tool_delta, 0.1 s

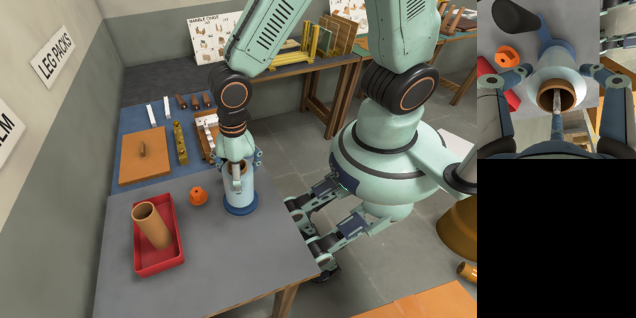R -32 455 397, 0 100 0, 87 0 -48, 82, tips 0 -50 146, 42 25 146, -41 25 147. Base. Camera 578, -5 71 71, 100 7 0

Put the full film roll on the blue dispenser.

R500500500500500500515t500493500i507503500m493504500 B500500500
